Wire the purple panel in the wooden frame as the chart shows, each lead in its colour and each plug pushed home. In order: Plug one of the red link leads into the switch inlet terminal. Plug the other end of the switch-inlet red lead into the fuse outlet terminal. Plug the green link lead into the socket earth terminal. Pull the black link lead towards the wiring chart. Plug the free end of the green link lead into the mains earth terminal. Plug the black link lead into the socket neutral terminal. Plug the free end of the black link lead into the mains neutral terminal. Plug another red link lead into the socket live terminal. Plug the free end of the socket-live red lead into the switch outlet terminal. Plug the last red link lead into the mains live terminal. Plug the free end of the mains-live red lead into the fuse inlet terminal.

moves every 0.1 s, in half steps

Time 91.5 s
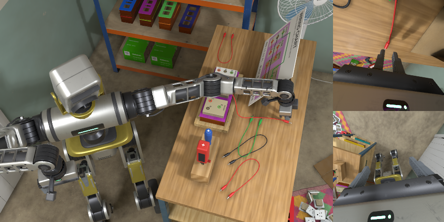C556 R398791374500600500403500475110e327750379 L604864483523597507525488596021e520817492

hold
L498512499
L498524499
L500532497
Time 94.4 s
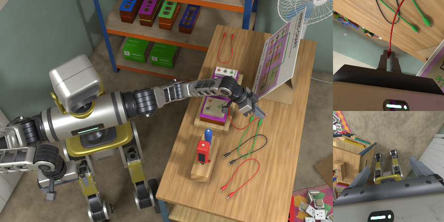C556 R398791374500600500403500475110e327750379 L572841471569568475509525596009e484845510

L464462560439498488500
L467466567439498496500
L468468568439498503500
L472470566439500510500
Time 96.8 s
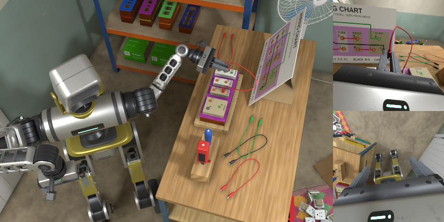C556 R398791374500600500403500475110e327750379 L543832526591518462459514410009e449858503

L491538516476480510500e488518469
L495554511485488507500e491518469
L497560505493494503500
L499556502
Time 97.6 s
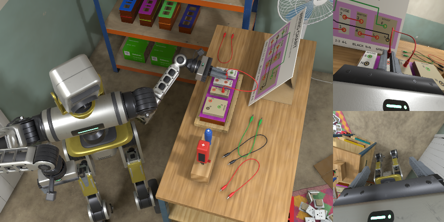C556 R398791374500600500403500475110e327750379 L541847529593518469469500405009e446863494

hold
L501500498499500502500
L499502494
L497504490e507508487
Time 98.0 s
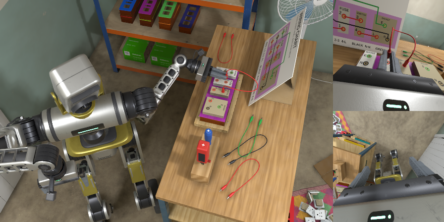C556 R398791374500600500403500475110e327750379 L541847528593519469469500405009e446863494

L499506492e509508487
L501504496e505504494
L500508500e502500497
L499510502
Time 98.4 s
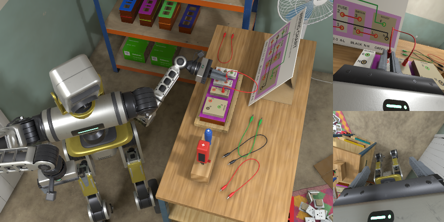C556 R398791374500600500403500475110e327750379 L541849527593519469469500405009e447864492

L500512500
L500512500
L500512500
L502514501e509506491
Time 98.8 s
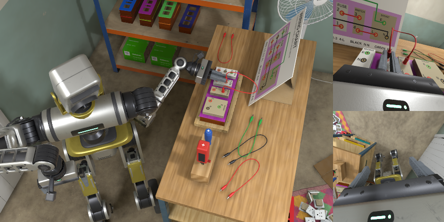C556 R398792374500600500403500475110e327750379 L541851527593518469469500405009e447864491

L500518500500500503500e511506488
L502518501
L502520501
L502522501
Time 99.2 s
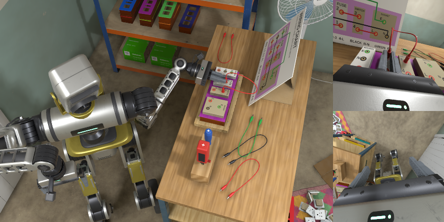C556 R397792374500600500403500475110e327750379 L541852527593518469468500405009e449865489

L502524501
L500520500
L502516501
L502510501
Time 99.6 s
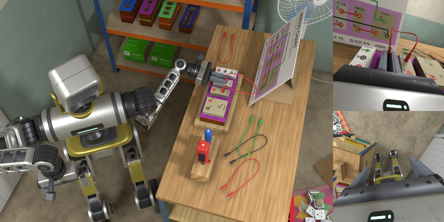C556 R397792374500600500403500475110e327750379 L541853527593518469469500405009e449865489

L502506501
L502504501
L502502501
hold
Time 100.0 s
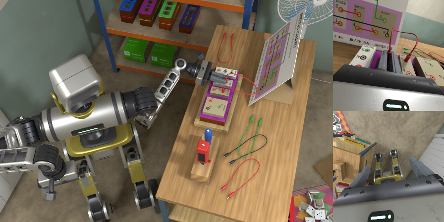C556 R398792374500600500403500475110e327750379 L541853527593519469468500405009e448865489

hold
L500502500500500500513
hold
hold
hold
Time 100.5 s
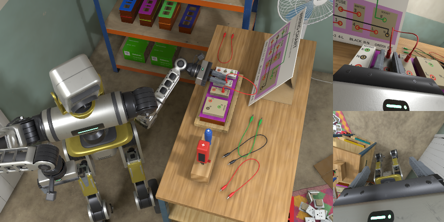C556 R398791374500600500403500475110e327750379 L541853527593519469468500405022e448865489

L496496502
L483484507e500502500
L467468511e499500502
L467452506500502500500e501496508
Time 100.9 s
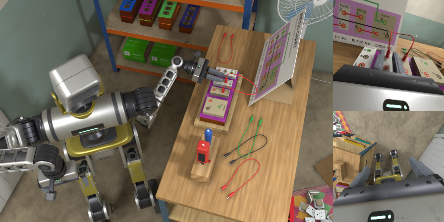C556 R398791374500600500403500475110e327750379 L536848528593519469469500405022e448865490

L475438497500504500500e496490522
L494428484500508500500e485480538
L512426469500512500500e487474549
L528434451500518500500e494472550
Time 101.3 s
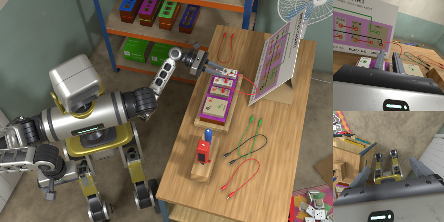C556 R398792374500600500403500475110e327750379 L536833524591520462462500408022e446861497

L539446439500522500500e512478541
L543458433500522500500
L545470434500522500500
L540476440500520500500
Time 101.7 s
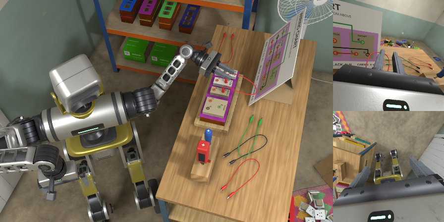C556 R398791374500600500403500475110e327750379 L546825509583520448447500415022e452857504

L531484453498516499500
L516492474
L503498492500502500500
hold
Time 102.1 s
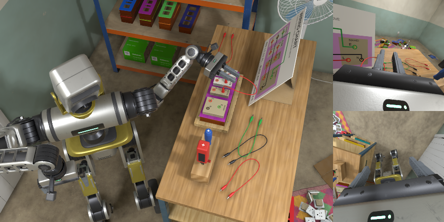C556 R398791374500600500403500475110e327750379 L549823504580520443442499418022e456856506

hold
R500498500 L500498500
R500488500e500488500 L500488500e503490500
R500472500e500472500 L500472500e503472500
R500458500e500460500 L500458500e502460501
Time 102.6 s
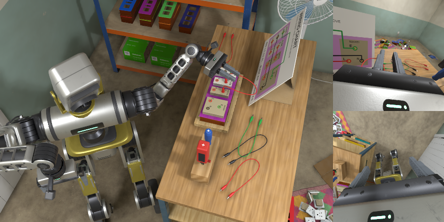C556 R398788374500600500403500475110e327747379 L549820504580520443442499418022e456854506

R500452500e502456501 L500452500e502456504
R500452500e502458501 L500452500e502456504
R500460500e500460500 L500460500e500460500
R500478500e500466497 L500476500e497468493
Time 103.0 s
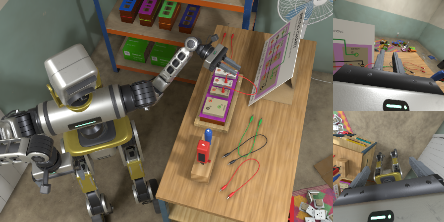C556 R398778374500600500403500475110e327738379 L549810504580520443442499418022e457844506

hold
R500500500
hold
hold
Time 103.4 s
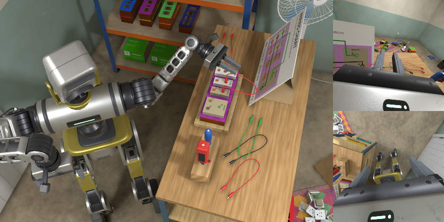C556 R398778374500600500403500475110e327736379 L549809504580520443442499418022e456842505

hold
B500500503
B500500516
B500500534
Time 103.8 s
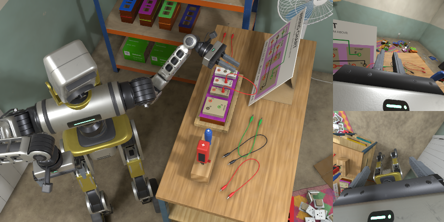C556 R400777374500600500404500471110e328736378 L547809509582520446445499416022e455842507

R503500500 L500500503 B500500549
L499500504 B500500558
B500500561
B500500557
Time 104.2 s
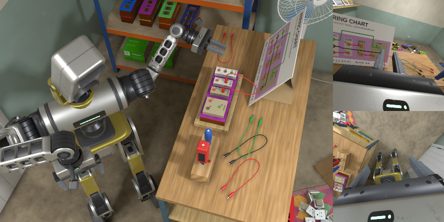C556 R416777376500600500411500455110e343736367 L536809535590520461460499408022e447842515

B500500546
L501500498 B500500529
B498500513
R498500499 L502500497 B489500509
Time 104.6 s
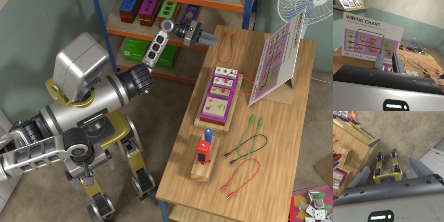C556 R422777377500600500414500449110e353736362 L530809545593520468468499405022e441842520

R497500500 B474500519
L497500505 B460499530
B454498535
B459499532
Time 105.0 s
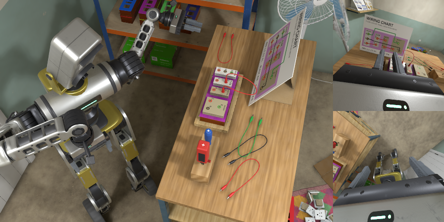C556 R419777395500600500419500441110e352736371 L512809571595520477476499403022e428842536

B472499522
B489500509
hold
hold
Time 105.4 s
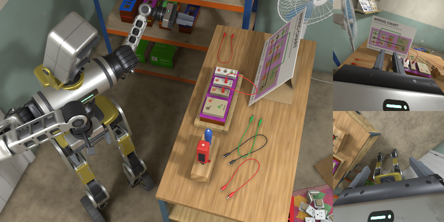C556 R419778399500600500421500439110e351736376 L507809578596520479479499402022e421842543

L503500500
hold
hold
hold
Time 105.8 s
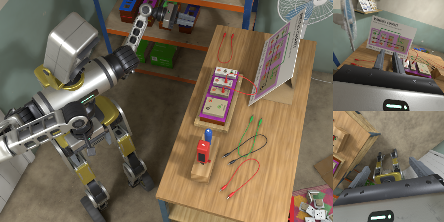C556 R419777399500600500421500439110e352736376 L507809578596520479479499402022e421842543

L506522495513508502500
L514546488527518507500
L518562481537524507500
L523570475544528507500
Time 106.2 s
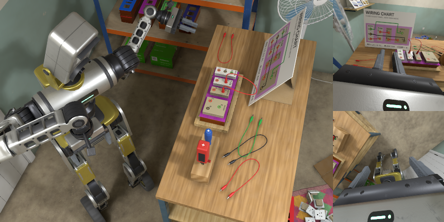C556 R419777399500600500421500439110e352736376 L509817576592527473468515407022e422842543

L529572467548528505500
L536566457552528503500
L544556443553526498500
L552544431552524496500
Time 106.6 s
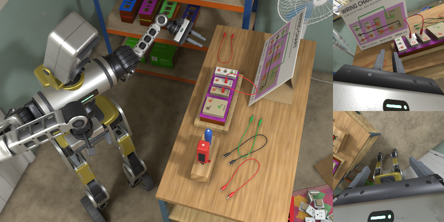C556 R419777399500600500421500439110e352736376 L519833564585542467448551431022e424844541

L560530420547518492500
L567516410541516490500e530520472
L572508404538516495500e543516482
L576504404534514500500
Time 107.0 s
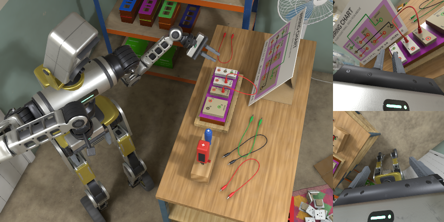C556 R419777399500600500421500439110e352736376 L534836544583548471444571458022e430848536

L578502406536516504500
L577502410540518509500
L573504415546520511500
L570506423551522512500
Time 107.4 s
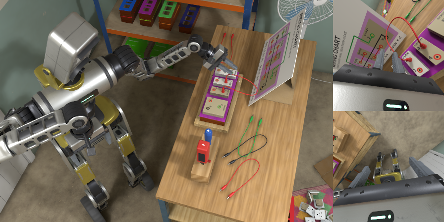C556 R419777399500600500421500439110e352736376 L551837525575562477435576491022e447845541

L563508432553522511500
L556510439553524511500
L548514441552526513500e590440523
L542520444551526515500e590434515
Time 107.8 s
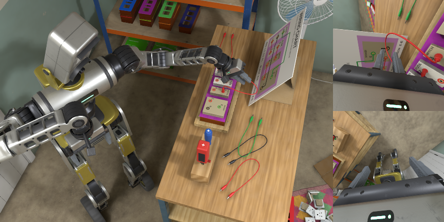C556 R419777399500600500421500439110e352736376 L563840511566575492431565533022e468834546

L534530446552522517500
L527536445548518519500
L519540450540508524500
L511542454534500524500e571468443
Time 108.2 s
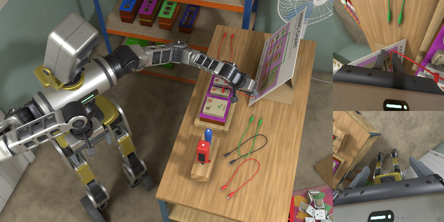C556 R419777399500600500421500439110e351736376 L568848500553584513427537557022e487820543

L503542455530492527500e560492420
L495540455526484529500
L491536457523478526500
L491536461521476522500e532504405
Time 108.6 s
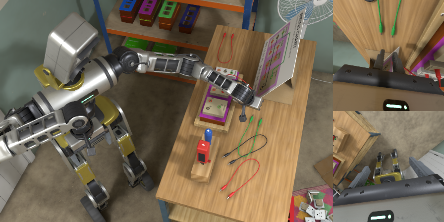C556 R419777399500600500421500439110e352736376 L567857491532588536415510551022e498820524

L492536467517480517500e520502421
L494536478512486511500
L495530489505492506500
L498516496
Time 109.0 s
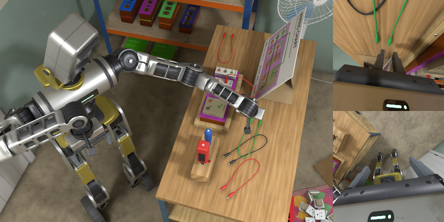C556 R419777399500600500421500439110e352736376 L566863487521586546410500543022e501821511

hold
hold
hold
hold
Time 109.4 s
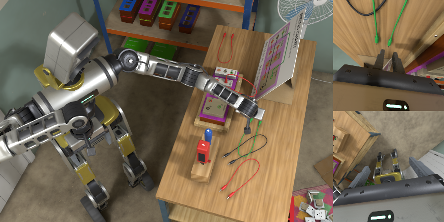C556 R419777399500600500421500439110e352736376 L566864487522587545410500543022e501821511

hold
L500512500
L502524501
L502532501
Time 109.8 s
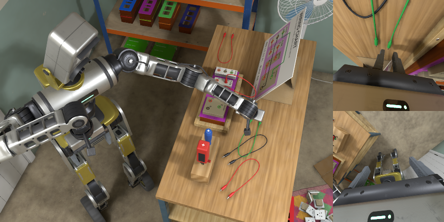C556 R419777399500600500421500439110e352736376 L566867487522587545410500543022e500822510

L502534501
L500532500
L500528500
L500520500
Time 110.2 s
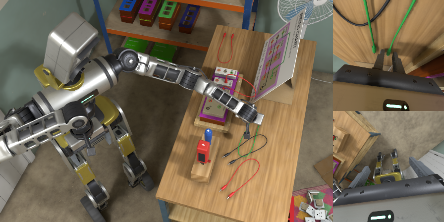C556 R419777399500600500421500439110e352736376 L566873487522587545410500543022e499824509

L500512500
L502506501
hold
hold
L500502500500500500477
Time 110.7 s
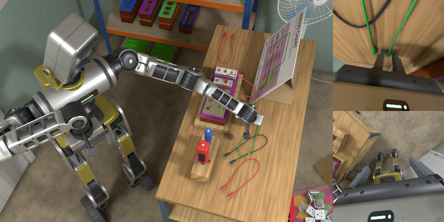C556 R419777399500600500421500439110e352736376 L566874487522587545410500543022e499824509

hold
hold
hold
L502500501
L499484502500502500500
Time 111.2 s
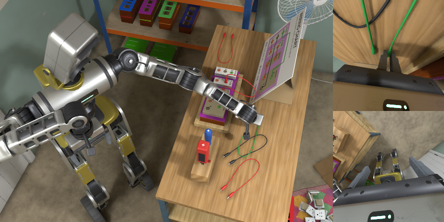C556 R419777399500600500421500439110e352736376 L566874487522586545410500543009e499824509

L498462503498506499500
L494444505495516497500
L487436508492526497500
L478428514488536496500
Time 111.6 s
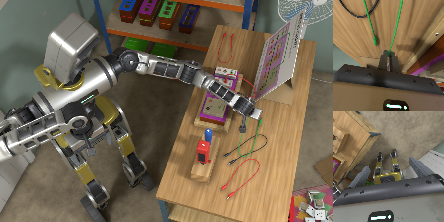C556 R419777399500600500421500439110e352736376 L565863488529587539416504554009e499822518

L474424516484542496500e486458606
L472420512479544495500e480452604
L469420505475540494500
L470430498469528495500
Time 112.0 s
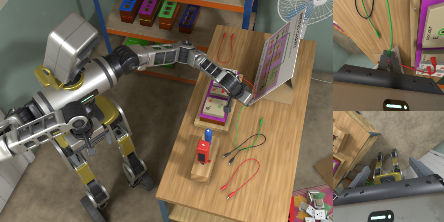C556 R419777399500600500421500439110e352736376 L559849491541590518434515574009e494813540

L474444496464516496500
L477466494456502496500
L476486493451490497500
L475500494447482494500
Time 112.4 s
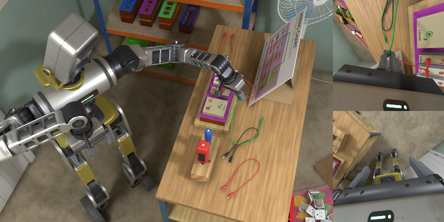C556 R419777399500600500421500439110e352736376 L554838489545588488442540571009e484823544

L473506500445480490500
L468506507445480488500
L462504515444482485500
L456502523443484486500
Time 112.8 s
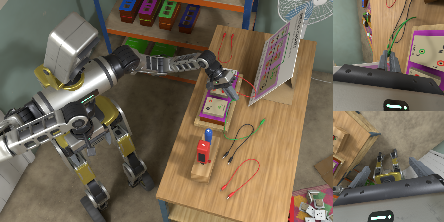C556 R419777399500600500421500439110e352736376 L546839490557570457438571535009e461842540

L450500528444486489500e375550469
L446496530445488498500e389534470
L445494532447488506500e409520469
L447490526450490518500
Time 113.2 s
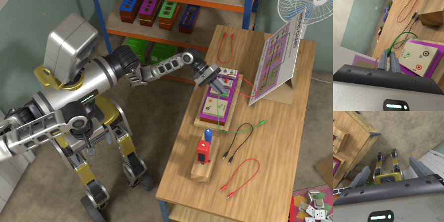C556 R419777399500600500421500439110e352736376 L534838497564547439439579496009e437850533

L450488518453490531500
L457488511458492541500
L462486505463492548500
L468484499470492552500
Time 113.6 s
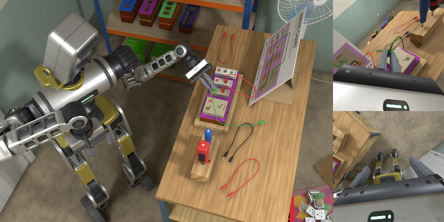C556 R419777399500600500421500439110e352736376 L524835500556543429421553469009e432850533

L472484495474492553500
L479492492478492551500
L481504492482492546500
L487522493486494537500
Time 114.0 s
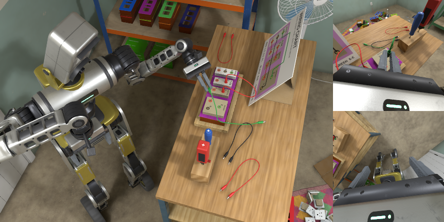C556 R419777399500600500421500439110e352736376 L519833499544549425411514457009e436848538

L494540495490496525500
L507554493495498514500
L521558491498500506500
L537550487
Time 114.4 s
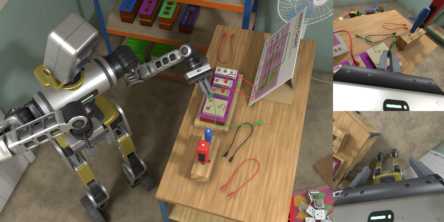C556 R419777399500600500421500439110e352736376 L520844497538550423410500456009e435849536

L549534483
L553516484
L549502486
L530498489
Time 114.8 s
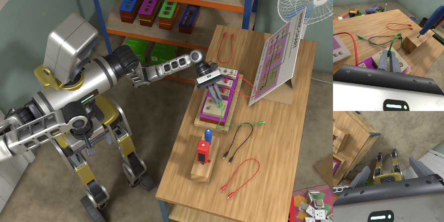C556 R419777399500600500421500439110e352736376 L531848494538551423410500456009e444849534

hold
hold
hold
hold
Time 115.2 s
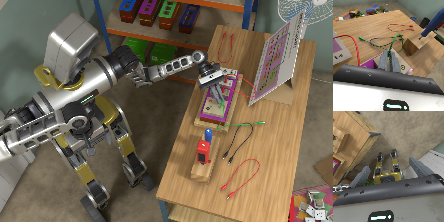C556 R419777399500600500421500439110e352736376 L532848493538551423410500456009e445849534

hold
L496500499
L491500499498500499500
L488498499
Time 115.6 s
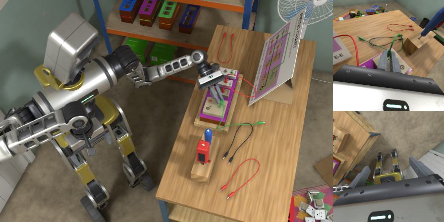C556 R419777399500600500421500439110e352736376 L531848493539550423410500455009e444849534

L491500499
L496504499499500502500
L498508499
L500510500
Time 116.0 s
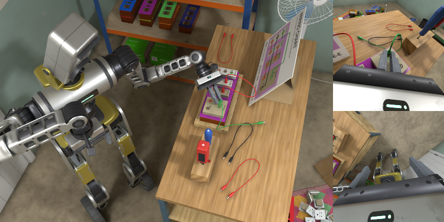C556 R419777399500600500421500439110e352736376 L530849493538550422410500455009e443850533

L500510500
L500512500
L500512500
L500514500
